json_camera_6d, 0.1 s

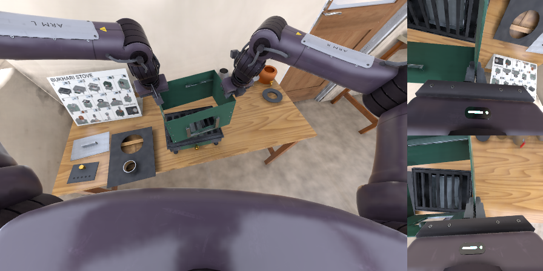R 111 -179 604, -14 16 98, 93 -33 19, 3. L -205 -170 599, -14 16 98, -93 32 -19, 3. Base. Camera 755, 0 -50 -87
{"right": {"position": [0.111, -0.179, 0.604], "rotation": [-0.348, -0.932, 0.106, 0.927, -0.325, 0.186], "gripper": 0.003}, "left": {"position": [-0.205, -0.170, 0.599], "rotation": [0.347, 0.932, -0.103, -0.927, 0.325, -0.186], "gripper": 0.003}, "base": [0.000, 0.000, 0.000]}

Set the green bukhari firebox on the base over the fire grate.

{"right": {"position": [0.109, -0.181, 0.601], "rotation": [-0.353, -0.930, 0.099, 0.925, -0.330, 0.190], "gripper": 0.000}, "left": {"position": [-0.207, -0.170, 0.598], "rotation": [0.352, 0.930, -0.103, -0.924, 0.328, -0.194], "gripper": 0.000}, "base": [-0.012, 0.049, -0.067]}
